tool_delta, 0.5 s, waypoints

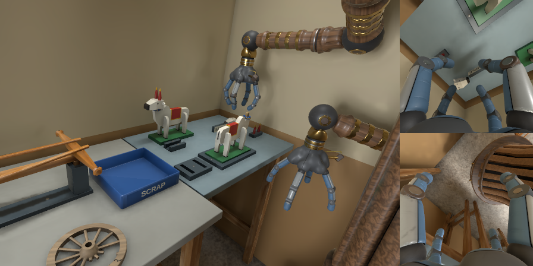R 410 486 709, 1 100 0, -63 0 -78, 195, tips 0 -110 179, 109 0 179, 0 109 179, -109 0 179. L 221 296 1098, -1 100 -1, -56 -1 -83, 84, tips 0 52 179, 52 0 179, 0 -52 179, -51 0 179. Base. Camera 1273, 4 39 92, 99 -11 0

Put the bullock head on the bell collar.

R500500500500500500500t500500500 L426399602502499552499t500500500i500500500m500500500r500500500 B500500500
